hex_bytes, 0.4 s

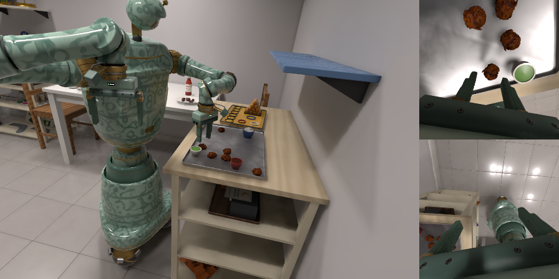R -239 239 568, 0 100 0, -100 0 -10, 110. L 8 401 834, 0 100 1, -67 1 -74, 47. Base. Camera 460, 4 44 90, 100 -8 0

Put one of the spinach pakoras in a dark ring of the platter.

800800800800800800000806812991800800800995800800800
